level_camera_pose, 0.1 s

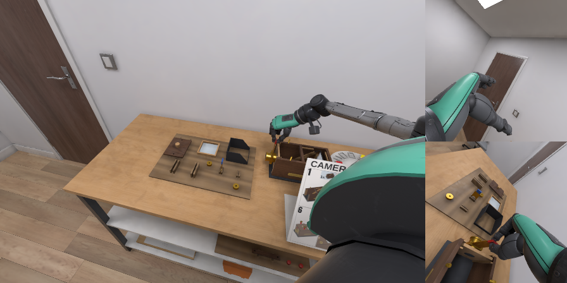R 270 502 581, 2 99 14, -95 -2 30, 0, tips 15 36 124, 16 52 126, 6 45 64, -10 42 58, -22 41 52. L -587 -15 16, 27 15 95, 85 44 -31, 96, tips 15 12 123, 21 -106 124, 4 -106 125, -13 -107 122, -28 -104 102. Base. Head -30 41. Camera 667, 0 66 75, 100 0 0
R568625395502599514405498530000t500500500i500500500m500500500r500500500l500500500 L353496254527515595585544469096t500500500i500500500m500500500r500500500l500500500 B500500500 E500500

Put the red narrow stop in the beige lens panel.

Rt502510497i501495498l501500500 E501499
